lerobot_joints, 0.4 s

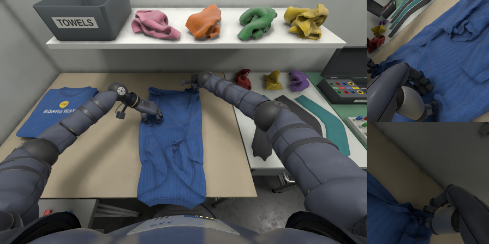R joints 67 9 -79 44 36 -38 45, 771 -64 31, 20 3 -98, 97 15 20, 0, tips 16 39 125, 22 53 126, 9 52 128, -13 47 121, -28 49 109. L joints 47 37 -54 82 87 -69 -58, 539 154 18, 0 1 -100, -8 100 1, 23, tips 15 -26 125, 21 -64 126, 4 -65 126, -12 -66 122, -27 -68 109. Torso joints 696. Base. Head 0 54. Camera 123 0 597, 58 0 -81, 0 -100 0
{"right_j1.pos": 66.9, "right_j2.pos": 9.0, "right_j3.pos": -79.1, "right_j4.pos": 43.8, "right_j5.pos": 36.3, "right_j6.pos": -37.6, "right_j7.pos": 44.8, "right_grip.pos": 0, "right_thumb_x.pos": 16.3, "right_thumb_y.pos": 39.4, "right_thumb_z.pos": 125.2, "right_index_x.pos": 22.3, "right_index_y.pos": 52.8, "right_index_z.pos": 126.4, "right_middle_x.pos": 8.8, "right_middle_y.pos": 51.7, "right_middle_z.pos": 127.6, "right_ring_x.pos": -12.6, "right_ring_y.pos": 47.1, "right_ring_z.pos": 121.5, "right_little_x.pos": -28.1, "right_little_y.pos": 48.7, "right_little_z.pos": 109.5, "left_j1.pos": 46.9, "left_j2.pos": 37.5, "left_j3.pos": -53.7, "left_j4.pos": 81.8, "left_j5.pos": 86.8, "left_j6.pos": -69.4, "left_j7.pos": -58.0, "left_grip.pos": 24, "left_thumb_x.pos": 15.1, "left_thumb_y.pos": -26.4, "left_thumb_z.pos": 124.6, "left_index_x.pos": 20.9, "left_index_y.pos": -64.2, "left_index_z.pos": 125.7, "left_middle_x.pos": 4.0, "left_middle_y.pos": -65.3, "left_middle_z.pos": 125.6, "left_ring_x.pos": -12.4, "left_ring_y.pos": -65.8, "left_ring_z.pos": 121.7, "left_little_x.pos": -27.5, "left_little_y.pos": -67.9, "left_little_z.pos": 109.2, "t1.pos": 695.9, "forward.pos": 0.0, "left.pos": 0.0, "turn_left.pos": 0.0, "pan.pos": -0.1, "tilt.pos": 54.4}

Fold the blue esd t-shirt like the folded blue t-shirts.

{"right_j1.pos": 66.9, "right_j2.pos": 8.9, "right_j3.pos": -79.1, "right_j4.pos": 43.6, "right_j5.pos": 36.4, "right_j6.pos": -37.6, "right_j7.pos": 44.7, "right_grip.pos": 0, "right_thumb_x.pos": 19.6, "right_thumb_y.pos": 76.8, "right_thumb_z.pos": 105.6, "right_index_x.pos": 19.0, "right_index_y.pos": 31.6, "right_index_z.pos": 116.4, "right_middle_x.pos": 4.6, "right_middle_y.pos": 37.4, "right_middle_z.pos": 119.9, "right_ring_x.pos": -12.6, "right_ring_y.pos": 47.5, "right_ring_z.pos": 121.7, "right_little_x.pos": -28.0, "right_little_y.pos": 48.7, "right_little_z.pos": 109.5, "left_j1.pos": 46.9, "left_j2.pos": 37.4, "left_j3.pos": -53.7, "left_j4.pos": 81.6, "left_j5.pos": 86.9, "left_j6.pos": -69.4, "left_j7.pos": -58.1, "left_grip.pos": 8, "left_thumb_x.pos": 15.0, "left_thumb_y.pos": -34.1, "left_thumb_z.pos": 124.7, "left_index_x.pos": 20.9, "left_index_y.pos": -54.6, "left_index_z.pos": 125.8, "left_middle_x.pos": 4.0, "left_middle_y.pos": -56.0, "left_middle_z.pos": 125.6, "left_ring_x.pos": -12.4, "left_ring_y.pos": -57.7, "left_ring_z.pos": 121.7, "left_little_x.pos": -27.6, "left_little_y.pos": -59.8, "left_little_z.pos": 109.2, "t1.pos": 695.9, "forward.pos": 0.2, "left.pos": 0.0, "turn_left.pos": 0.0, "pan.pos": -0.1, "tilt.pos": 54.4}
